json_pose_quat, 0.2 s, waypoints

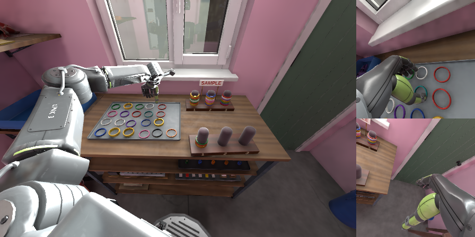R 450 -384 355, 0 0 -100, 100 0 0, 96, tips 15 -12 123, 21 106 124, 4 106 125, -13 107 122, -28 104 102. L 603 405 108, -2 0 -100, -57 -82 1, 62, tips 15 -9 125, 21 -85 126, 4 -85 125, -12 -86 121, -28 -91 109. Base. Head 23 43. Camera 98 32 511, 67 28 -68, 39 -92 0
{"right": {"position": [0.450, -0.384, 0.355], "rotation": [0.001, -0.707, -0.707, 0.000], "gripper": 0.096, "thumb": [0.015, -0.012, 0.123], "index": [0.021, 0.106, 0.124], "middle": [0.004, 0.106, 0.125], "ring": [-0.013, 0.107, 0.122], "little": [-0.028, 0.104, 0.102]}, "left": {"position": [0.603, 0.405, 0.108], "rotation": [0.004, 0.954, -0.300, -0.008], "gripper": 0.062, "thumb": [0.015, -0.009, 0.125], "index": [0.021, -0.085, 0.126], "middle": [0.004, -0.085, 0.125], "ring": [-0.012, -0.086, 0.121], "little": [-0.028, -0.091, 0.109]}, "base": [0.000, 0.000, 0.000], "head": [0.399, 0.751]}

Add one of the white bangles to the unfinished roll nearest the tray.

{"right": {"position": [0.451, -0.384, 0.355]}, "left": {"position": [0.629, 0.464, 0.048], "rotation": [0.001, 0.961, -0.277, -0.005]}, "base": [0.000, -0.001, 0.000]}
